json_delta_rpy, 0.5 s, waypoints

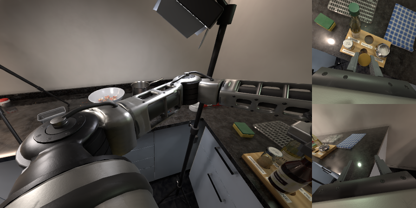R 224 -562 131, 95 4 -31, 5 -100 0, 62. L 529 -41 203, 47 -17 -87, -34 -94 0, 31. Base. Head 55 32. Camera 92 73 477, 49 69 -53, 82 -57 0

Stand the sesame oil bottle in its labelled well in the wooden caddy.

{"right": {"position": {"x": -0.2, "y": 0.0, "z": 0.2}}, "left": {"position": {"x": 69.0, "y": -45.8, "z": -3.2}, "rotation": {"roll": -0.1, "pitch": -0.1, "yaw": -4.9}, "grip": 0.25}}
